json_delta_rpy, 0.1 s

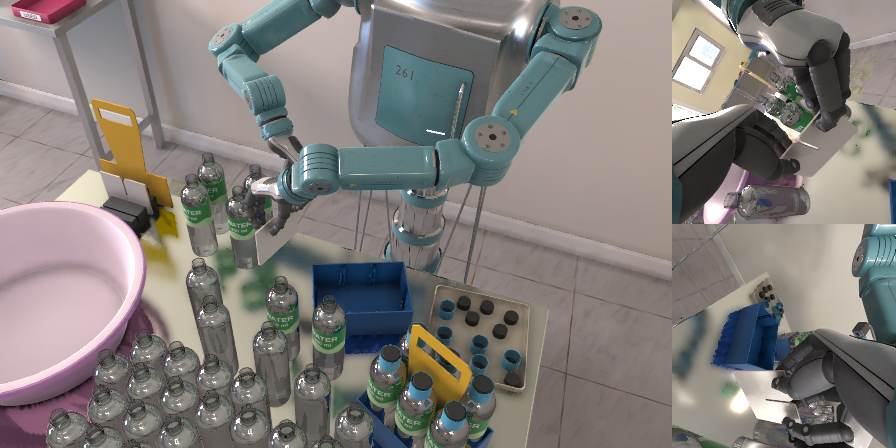R 426 -122 200, 50 6 -87, -4 100 4, 0, tips 15 40 124, 20 53 125, 5 52 125. L 502 -130 201, 17 -8 -98, 12 99 -6, 18, tips 15 -30 125, 21 -64 125, 4 -63 125. Base. Camera 1123 385 1003, -61 -36 -71, -52 85 2

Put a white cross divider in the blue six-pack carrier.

{"left": {"grip": 0.08, "thumb": {"thumb_x": 0.0, "thumb_y": -1.5, "thumb_z": 0.0}, "index": {"index_x": 0.0, "index_y": 1.5, "index_z": 0.0}, "middle": {"middle_x": 0.0, "middle_y": 1.3, "middle_z": 0.0}}}
